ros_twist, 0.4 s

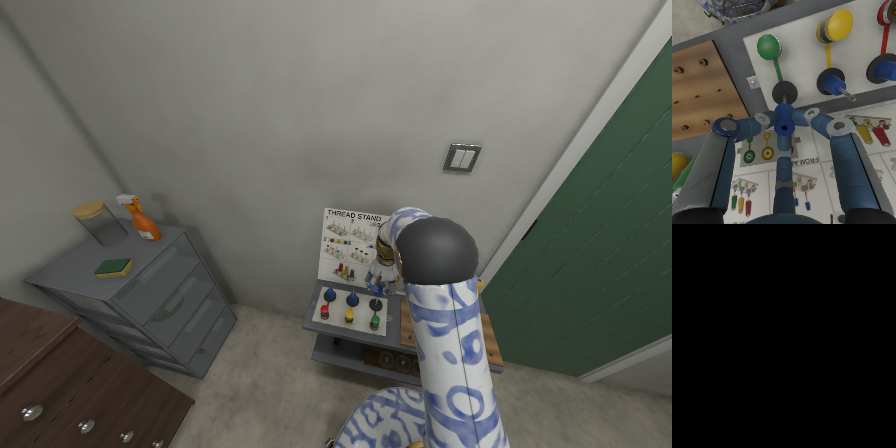R 490 166 120, -1 0 -100, 64 77 -1, 18, tips 0 -17 146, 16 9 146, -14 9 146. Base. Camera 21 176 784, 73 23 -65, 30 -95 0

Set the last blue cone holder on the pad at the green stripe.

twist: {linear: {x: -0.001, y: -0.001, z: -0.119}, angular: {x: 0.00, y: 0.00, z: 0.00}}
gripper: {position: 0.003}
thumb: {thumb_x: 0.000, thumb_y: 0.000, thumb_z: 0.000}
index: {index_x: 0.000, index_y: 0.000, index_z: 0.000}
middle: {middle_x: 0.000, middle_y: 0.000, middle_z: 0.000}
cmd_vel: {linear: {x: 0.000, y: 0.000}, angular: {z: 0.000}}
